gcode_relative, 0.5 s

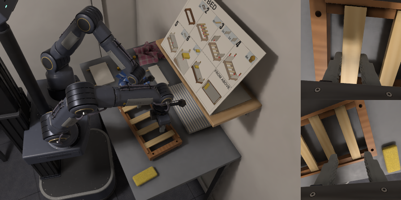R 500 -241 952, 0 1 -100, 9 -100 -1, 44. L 432 -18 829, -1 0 -100, 31 -95 0, 29. Base. Camera 320 -866 2019, 12 58 -81, 98 -20 1

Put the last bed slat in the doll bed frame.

T1 G91 G1 X-0.3 Y0.1 Z0.2
T2 G91 G1 X0.1 Y0.3 Z-13.2 A0.0 B0.0 C0.0 S24.5
